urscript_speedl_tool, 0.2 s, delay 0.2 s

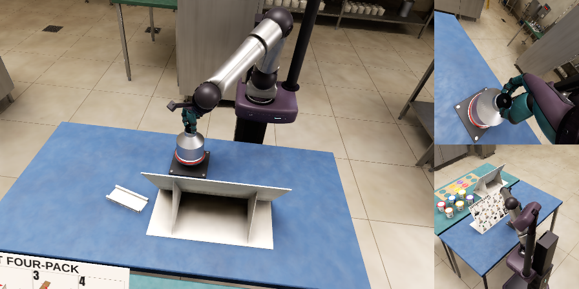R -51 696 830, -1 100 0, -35 0 94, 31, tips 11 24 124, 26 68 125, 8 71 126, -11 43 56, -22 42 51. Base. Camera 893, 5 68 73, 100 -7 0

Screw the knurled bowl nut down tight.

speedl(in_tool([0.002, 0.003, 0.002, -0.02, 0.01, -1.36]), a=5)
rq_move(153)
set_thumb([-0.009, -0.041, 0.004])
set_index([0.001, 0.030, 0.003])
set_middle([0.005, 0.033, 0.004])
set_ring([0.000, 0.000, 0.000])
set_little([0.000, 0.000, 0.000])
set_base([0.000, 0.000, 0.00])
